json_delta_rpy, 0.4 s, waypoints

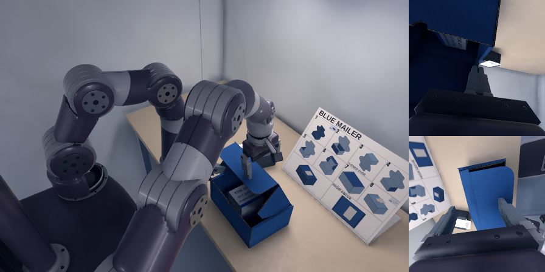R 543 41 281, 15 0 -99, -99 0 -15, 94. L 489 183 168, 80 1 -61, -3 100 -2, 2. Base. Camera 77 -409 951, 38 65 -66, 85 -53 -3

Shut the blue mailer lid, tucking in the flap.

{"right": {"position": {"x": 4.1, "y": -0.4, "z": -15.3}, "rotation": {"roll": -0.1, "pitch": 0.1, "yaw": 0.0}}, "left": {"position": {"x": 0.1, "y": 0.3, "z": 0.5}, "rotation": {"roll": -0.1, "pitch": 0.1, "yaw": 0.2}, "grip": 0.00}, "base": {"forward": -0.1, "left": 0.0, "turn_left": 0.0}}
